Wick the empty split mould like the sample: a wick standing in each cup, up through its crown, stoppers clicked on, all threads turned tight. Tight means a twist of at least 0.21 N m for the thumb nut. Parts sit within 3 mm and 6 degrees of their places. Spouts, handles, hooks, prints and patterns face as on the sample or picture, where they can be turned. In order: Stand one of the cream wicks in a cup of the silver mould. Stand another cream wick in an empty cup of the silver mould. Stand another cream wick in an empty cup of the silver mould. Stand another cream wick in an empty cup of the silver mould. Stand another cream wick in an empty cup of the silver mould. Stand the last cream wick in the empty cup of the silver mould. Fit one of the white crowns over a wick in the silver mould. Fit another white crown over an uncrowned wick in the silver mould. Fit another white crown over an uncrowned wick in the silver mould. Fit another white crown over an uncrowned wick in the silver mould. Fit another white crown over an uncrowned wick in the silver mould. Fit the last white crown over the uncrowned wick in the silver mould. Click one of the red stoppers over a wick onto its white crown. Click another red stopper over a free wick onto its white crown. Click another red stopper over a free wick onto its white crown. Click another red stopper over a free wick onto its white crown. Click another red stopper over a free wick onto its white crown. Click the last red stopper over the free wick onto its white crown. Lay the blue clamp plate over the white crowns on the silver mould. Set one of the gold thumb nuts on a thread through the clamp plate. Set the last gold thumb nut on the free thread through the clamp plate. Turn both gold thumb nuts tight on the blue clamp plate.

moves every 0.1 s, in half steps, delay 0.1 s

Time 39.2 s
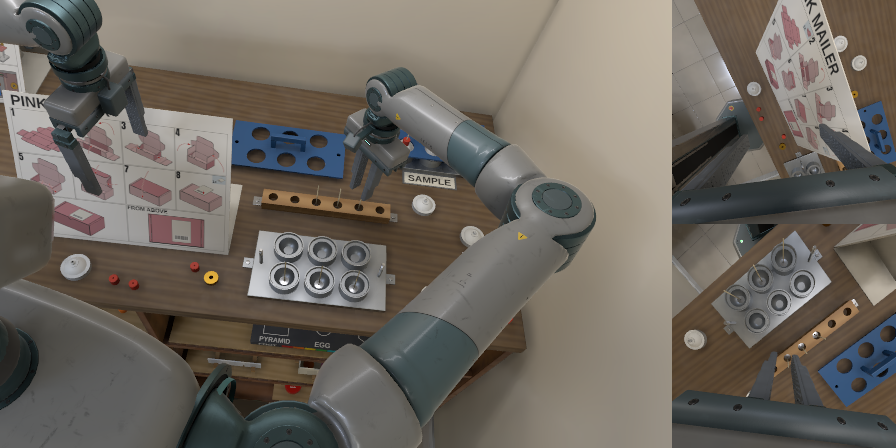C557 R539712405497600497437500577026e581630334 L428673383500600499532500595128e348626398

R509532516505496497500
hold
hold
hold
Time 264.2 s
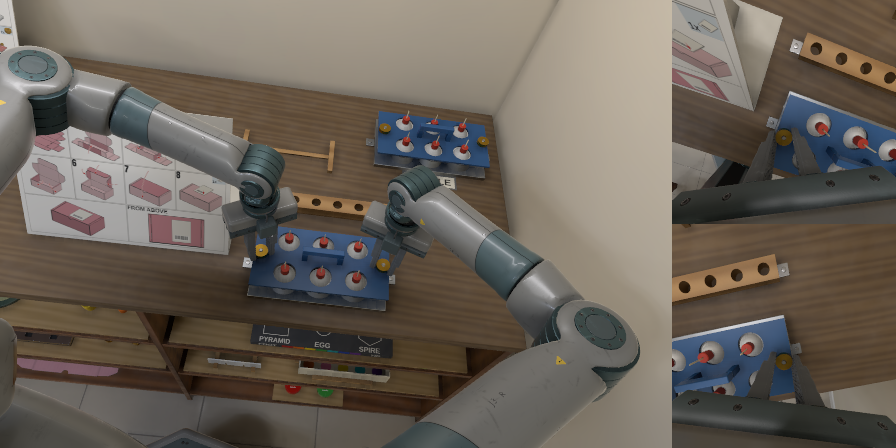C557 R551730369500600500581500441028e593644297 L487730373500600500598500521028e406638384

R498496498500654500500e498510500 L496498501500654500500e504494501
R498496498500654500500 L496498501500654500500
R498496498500650500500 L496498501500650500500
R498496498500632500500e498508500 L498498500500632500500e504494501
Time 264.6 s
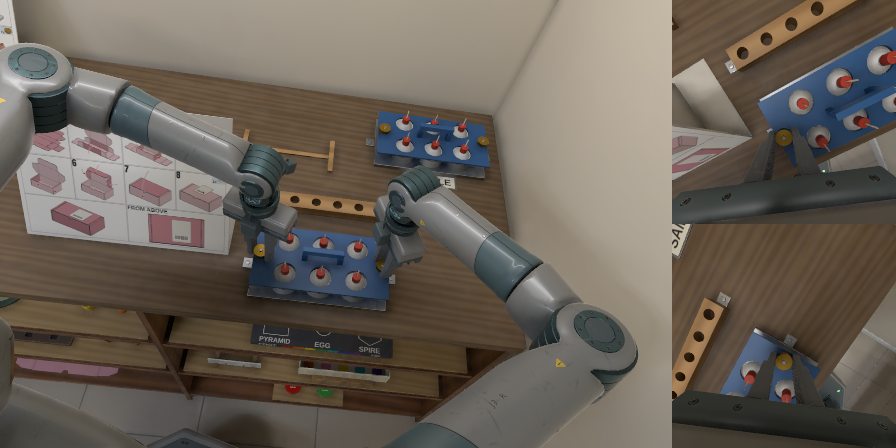C557 R551730369500600500510500401028e593646296 L487730373500600500581500441028e406638384

R498496498502606500500 L498498500500606500500
R498496498502570500500 L498498500500568500500
R498496498502538500512 L498498498500536500512
hold
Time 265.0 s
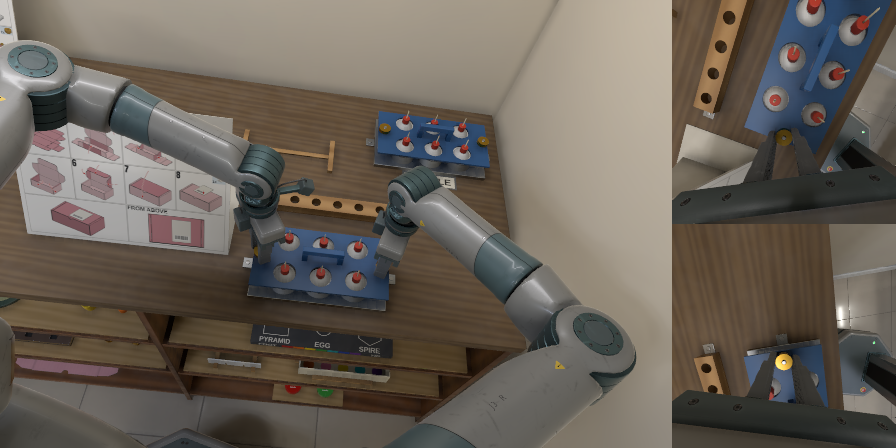C557 R551730369500600500456500410034e593646296 L487730373500600500539500408028e407637384

R498498498500504500500
L498498498
R498498498500492500500 L498498498500492500500
R498498498500454500500 L498498498500454500500
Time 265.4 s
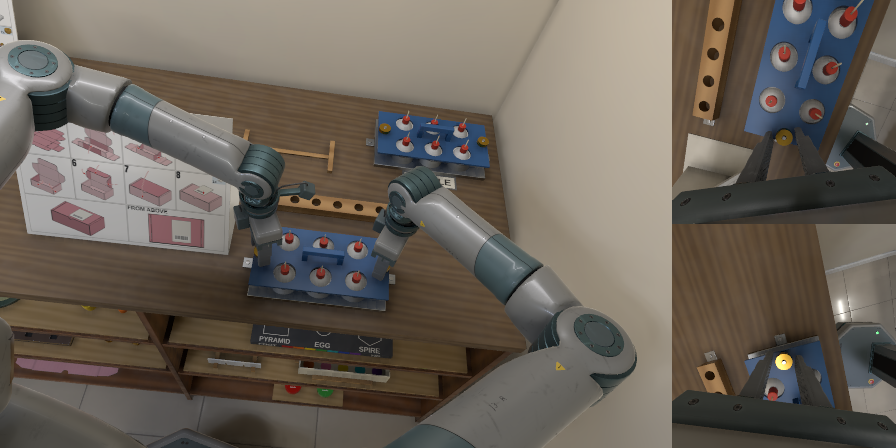C557 R551730369500600500453500412040e593646296 L487730374500600500535500406040e407637384

R498498498500408500500e497492507 L498498498500408500500e500504500
R498498498500372500500 L498498498502374500500
R498498498500356500500 L498498498502356500500
R498498498500350500500 L498498498502350500500e502506500
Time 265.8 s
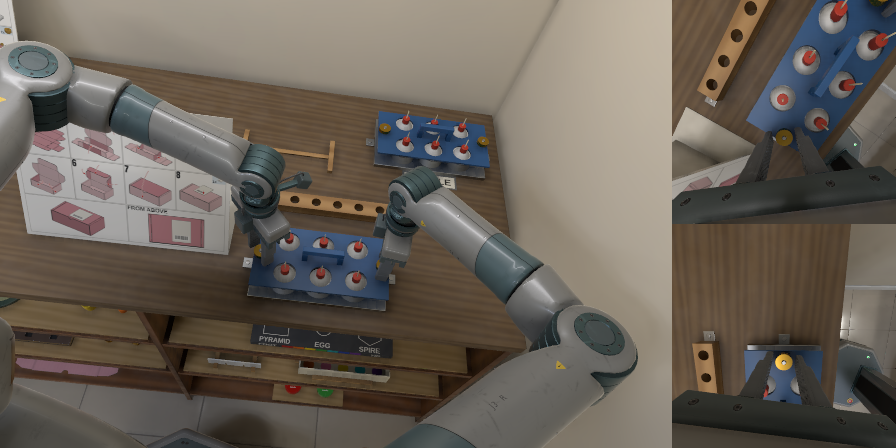C557 R551730369500600500498500400040e593645296 L487730374500600500574500433040e407637384

R498498498500348500500 L498498498500346498500
R498496498502346500500 L498498498500346500500
R498496498502346500500e497490507 L498498498500346500500
R498496498502346500500 L498498498500346500500e502508500
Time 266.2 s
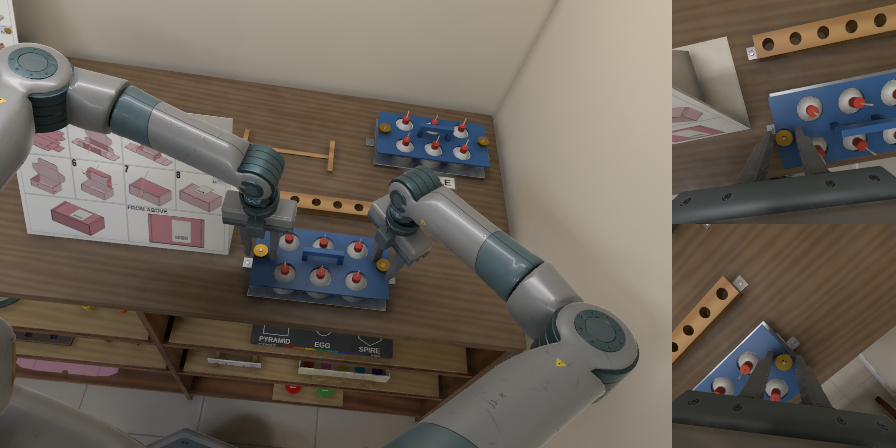C557 R551730369499600500565500424040e593644296 L487730373500600500600500499040e406638384

R498498498500346500500 L498498498500346500500
R498498498500346500500 L498498498500346500500
R498498498500346500500e494490511 L498498498500346500500
R498498498500346500500 L496498499500346500500
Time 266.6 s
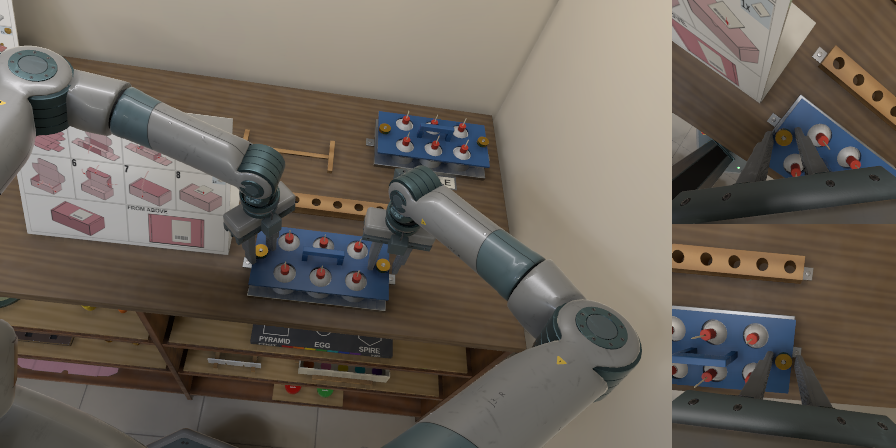C557 R551730369500600500600500508040e593643297 L487730373500600500560500580040e406640384

R498496498500346500500 L496498499500346500500e502508500
R498496498500346500500 L498498498500346500500
R498498498500346500500 L498498498500346500500
R498498498500346500500 L498498498500346500500
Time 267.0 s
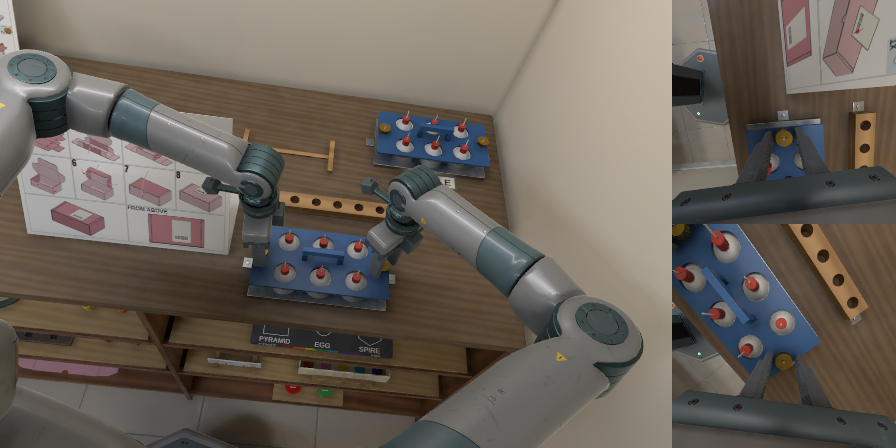C557 R551730369500600499561501579040e593641297 L487730373500600500481500598040e405641384

R498498498500346500500e495494507 L498498498500346500500
R498498498500346500500 L498498498500346500500
R498498498500346500500 L498498498500346500500
R498498498502346500500 L498498498500346500500e498516498
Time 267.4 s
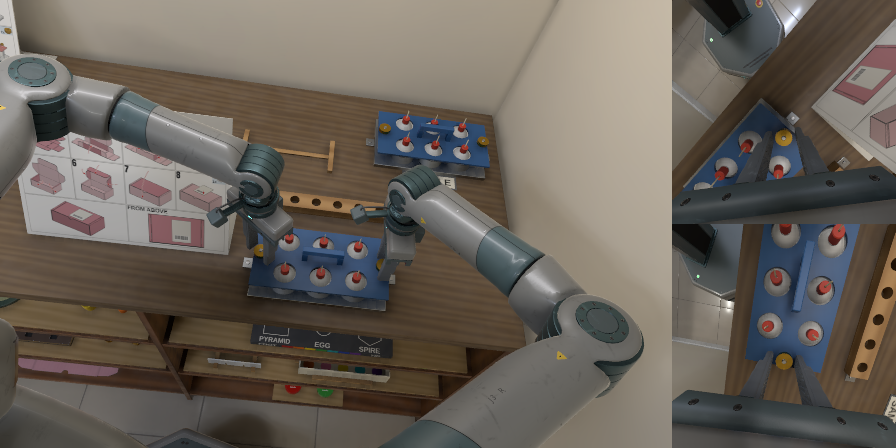C557 R551730369500600499482501598040e593640298 L487730373500600500414500551040e405643384

R498498498502346500500 L498498500500346500500
R498496498500346500500 L498498498500346500500e498514498
R498498498500350500500 L498500498500350500500
R498498498500368500500 L498498498500370500500
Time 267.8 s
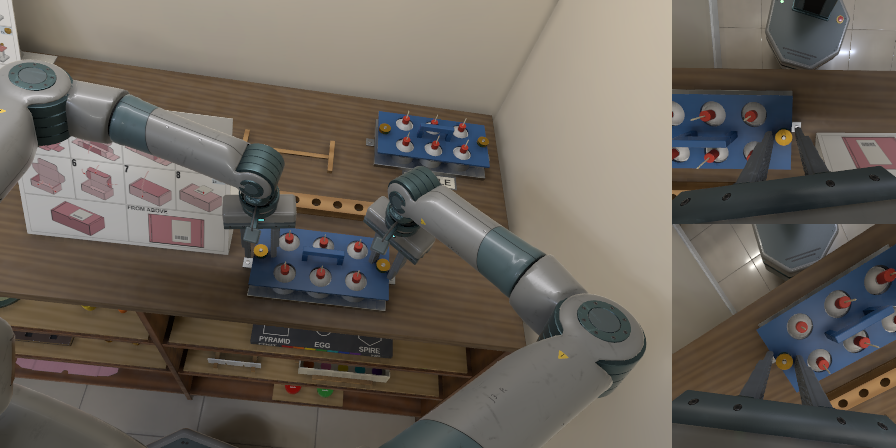C557 R551730369500600500415500552040e593640297 L487730374500600500404500471040e404646384

R498498498500394500500e495494507 L498498498500396500500e504508499
R498498498500432498500 L498498498500432500500
hold
hold
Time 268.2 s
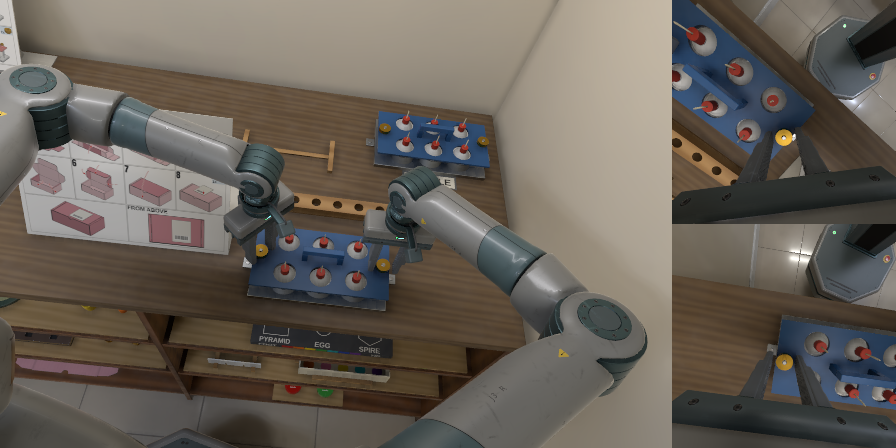C557 R551730369500600500400500500040e592639298 L487730374500600500434500425040e404647384

hold
hold
hold
R498498498500500500460 L498498498502500500460
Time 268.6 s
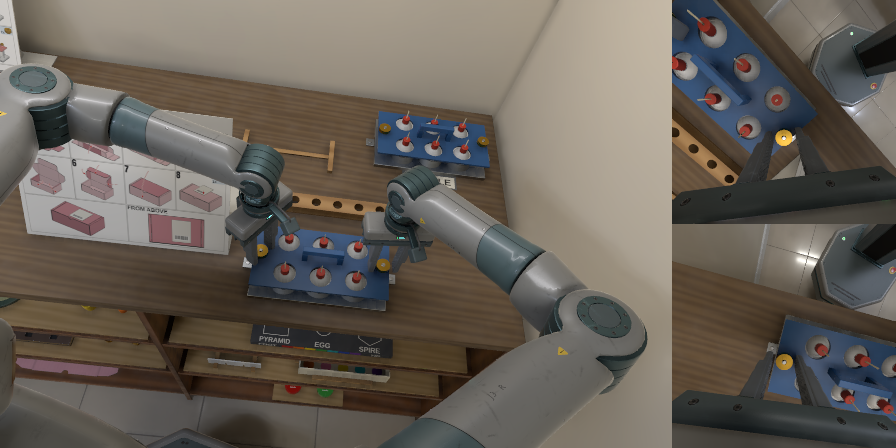C557 R551730369501600500400501497040e592639298 L487730373500600500436500423040e404646384

R498498498500508500500 L498498498502508500500
R498498498500546500500 L498498498502546500500
R498498498500592500500 L498498498500592500500
R498498498500626500500 L498498498500626500500
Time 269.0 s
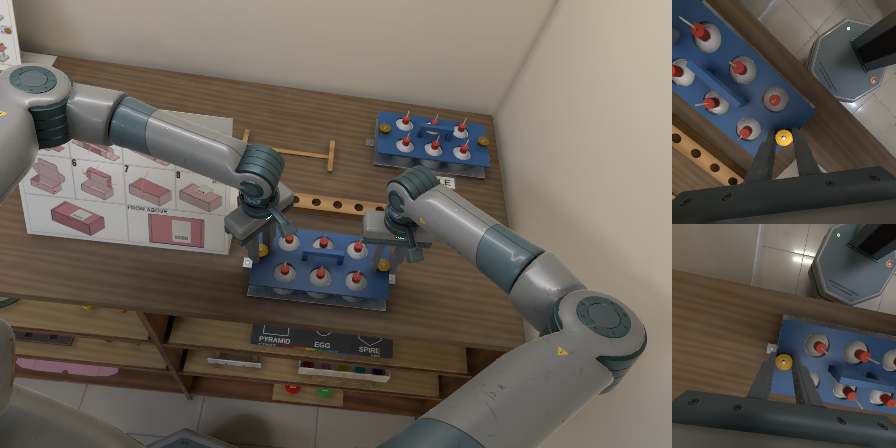C557 R551730369500600500401500516028e592639298 L487730373500600500423500437028e404646384

R498498498500638500500 L498498498500640500500e506486501
R500498498500620500500 L498498498500620500500
R500498498500592500500e497502505 L498498498500592500500
R500496498500570500500 L498498498500568500500
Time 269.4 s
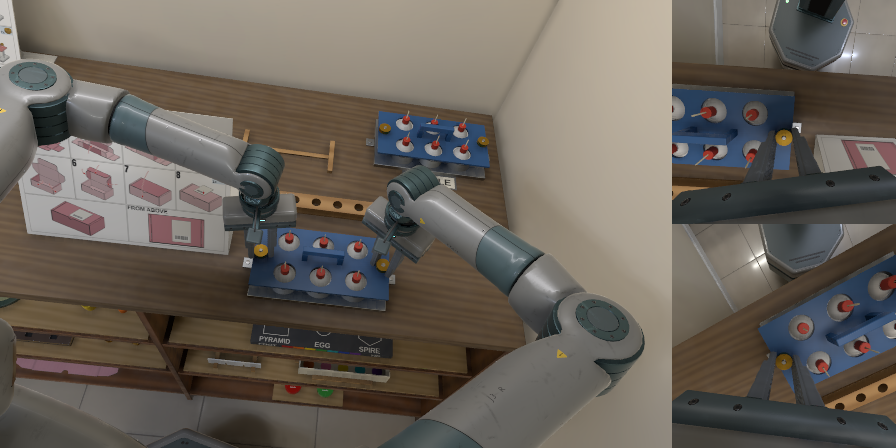C557 R551730369500600500432500574028e593640298 L487730373500600500400500498028e405644384

R498496498500558500500 L496498499500558500500
R498496498500554500500 L496498499500552500500
R498496498500556500500 L496498499500556500500
R498498498500582500500 L496498499500582500500
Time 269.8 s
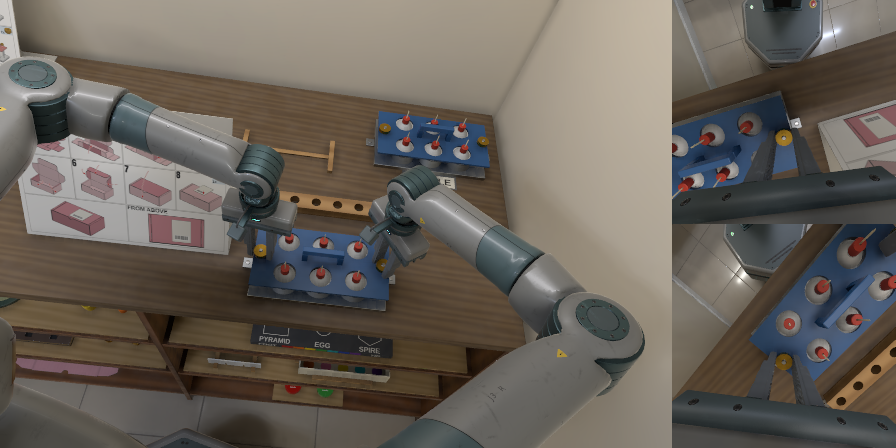C557 R551730369500600500458500591028e592640298 L487730373500600500404500529028e405644384

R500498498500606500500 L496498499500612500500e502494500
R500498498500608500500 L496498499500636500500
R500496498500592500500 L498498498500648500500e508484500
R500496498500560500500e498502502 L496498499500652500500
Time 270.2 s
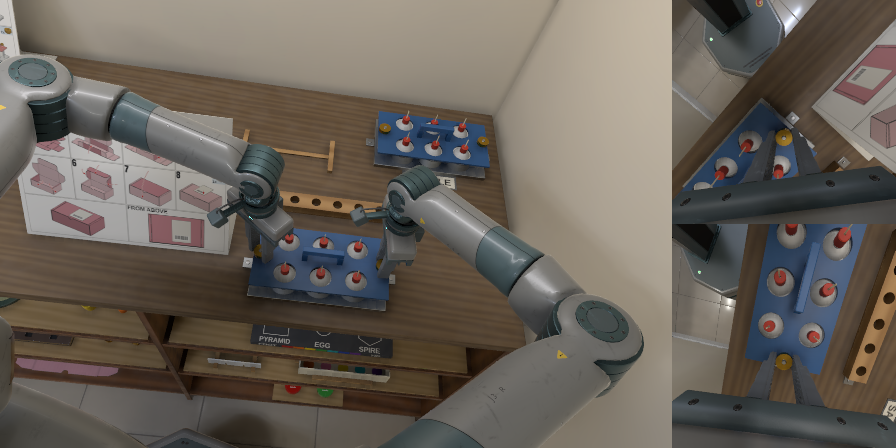C557 R551730369500600500511500599028e592641297 L487730373500600500442500581028e405642384

L496498499500652500500
L496498499500654500500
L496498499500654500500
L496498499500654500500
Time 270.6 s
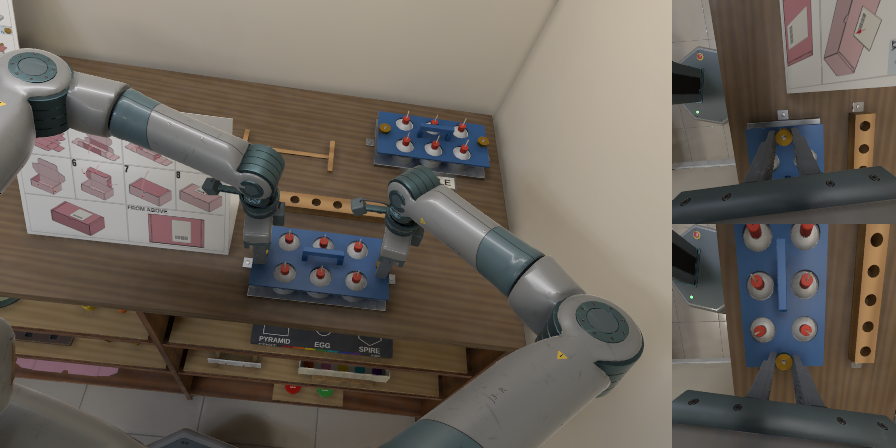C557 R551730369500600500525501597028e593641297 L487730373500600500521500598028e406640384

L496498499500652500500e504494499
L496498499500650500500
L496498499500640500500
L496498499500602500500
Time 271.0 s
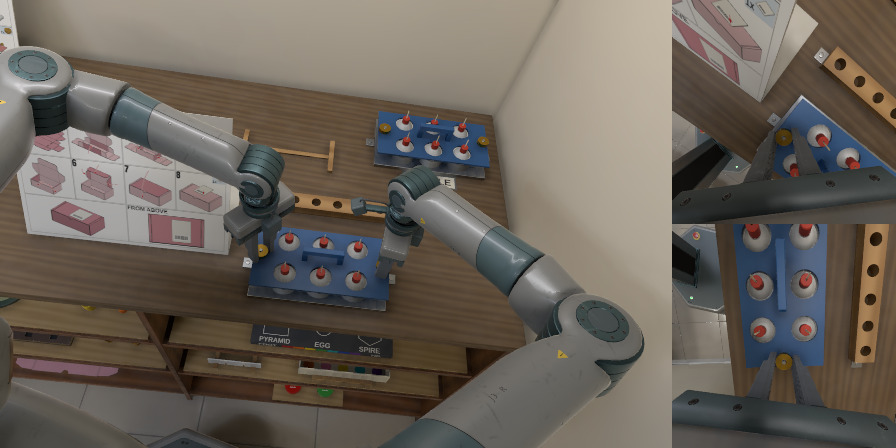C557 R551730369500600499525501597028e592641297 L487730373500600500585500552028e406639384

L496498499500560500512
hold
L498498498
hold
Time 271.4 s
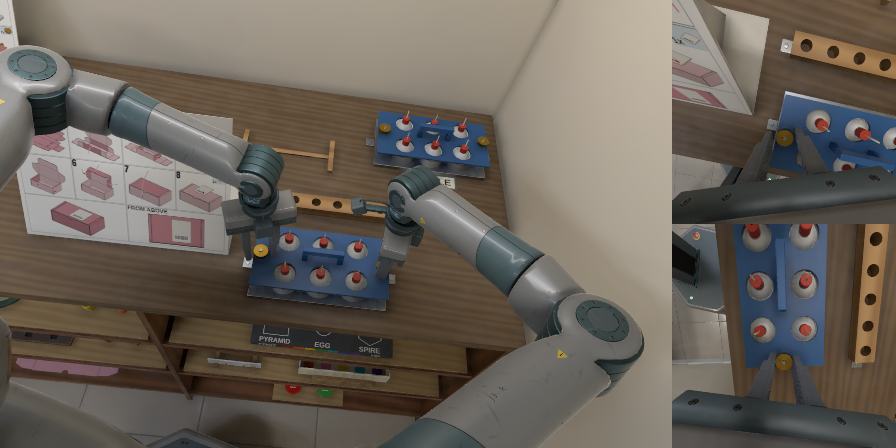C557 R551730369500600499525501597028e592641297 L487730373500600500596500528040e406639384

L500498498500492500500
L500498498500452500500e502502500
L498498498500408500500
L498498498500372500500e500508500
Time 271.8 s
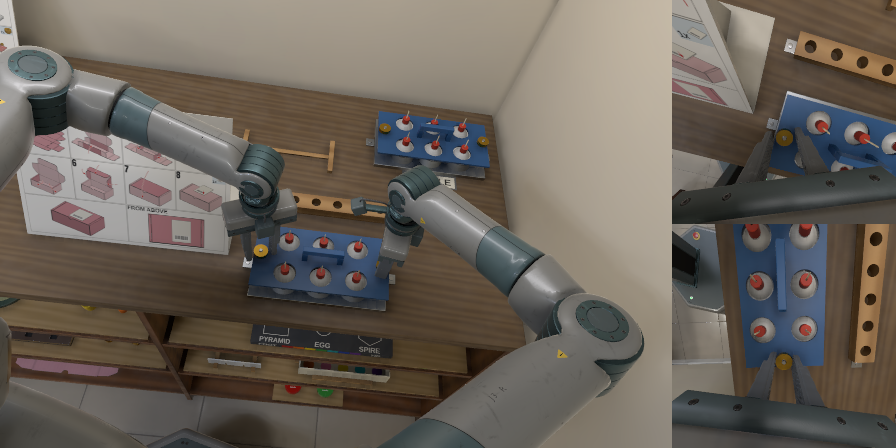C557 R551730369500600499525501597028e592641297 L487730373500600500589500546040e406639384

L498498498500356500500
L498498498500350500500e500508500
L498498498500348500500
L498498498500346500500
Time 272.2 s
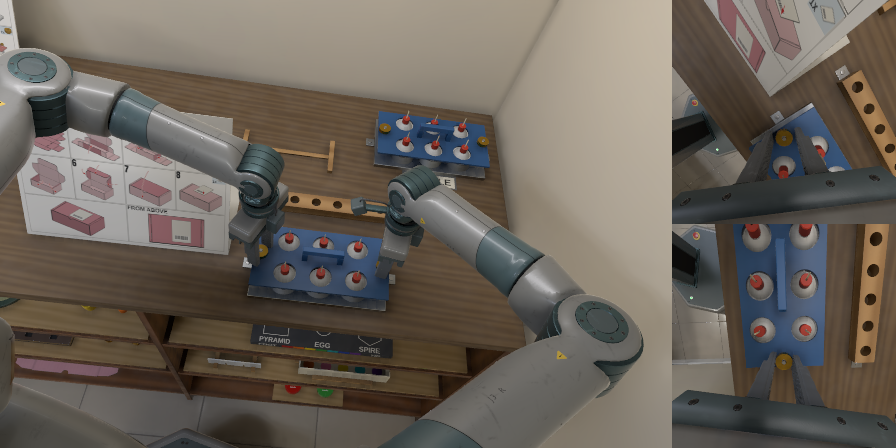C557 R551730369500600499525501597028e593641297 L487730373500600500529500596040e406640384

L498498498500346500500e502510500
L498498498500346500500
L498498498500346500500
L500498498500346500500
